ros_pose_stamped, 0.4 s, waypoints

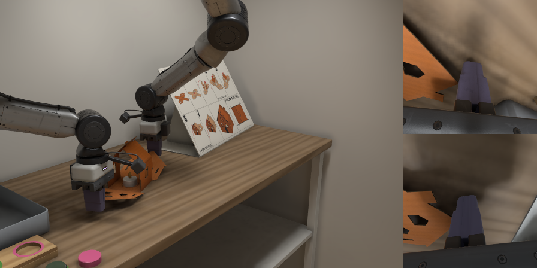R 389 -303 30, 4 -3 -100, 81 -59 5, 0. L 83 -80 32, -4 3 -100, -80 59 5, 0. Base. Camera -804 26 455, 89 -36 -29, -37 -93 0
right_pose: {position: {x: 0.3892, y: -0.3035, z: 0.0304}, orientation: {x: 0.891, y: 0.454, z: 0.013, w: 0.023}}
right_gripper: {position: 0.0000}
left_pose: {position: {x: 0.0834, y: -0.0795, z: 0.0319}, orientation: {x: 0.452, y: -0.892, z: -0.023, w: 0.013}}
left_gripper: {position: 0.0000}
base: {forward: 0.0000, left: 0.0000, turn_left: 0.000}

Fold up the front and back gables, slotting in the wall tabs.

right_pose: {position: {x: 0.3855, y: -0.3011, z: 0.0307}, orientation: {x: 0.892, y: 0.451, z: 0.012, w: 0.021}}
right_gripper: {position: 0.0002}
left_pose: {position: {x: 0.0863, y: -0.0826, z: 0.0321}, orientation: {x: 0.452, y: -0.892, z: -0.021, w: 0.012}}
left_gripper: {position: 0.0005}
base: {forward: 0.0000, left: 0.0001, turn_left: 0.000}
